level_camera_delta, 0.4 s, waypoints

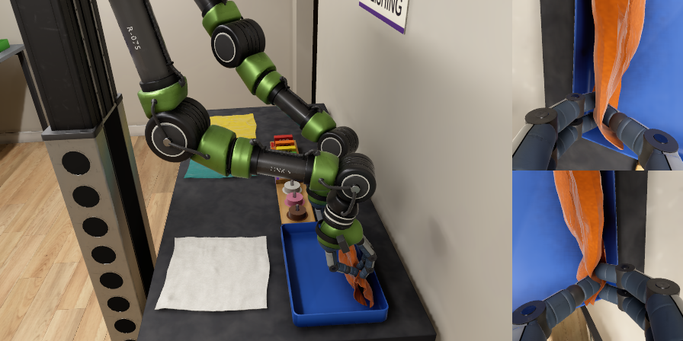R 186 642 660, 39 92 1, 92 -39 4, 0, tips 0 -6 142, 12 6 144, -12 7 145. L 187 667 843, 39 92 2, -92 39 -3, 0, tips 0 6 146, 12 -4 147, -12 -4 147. Base. Camera 737, -2 50 86, 100 5 0

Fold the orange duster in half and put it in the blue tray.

R471525498500500502500t500519488i500484492m500483491 L478519500500500500500t500469480i500524486m500524486 B500500500
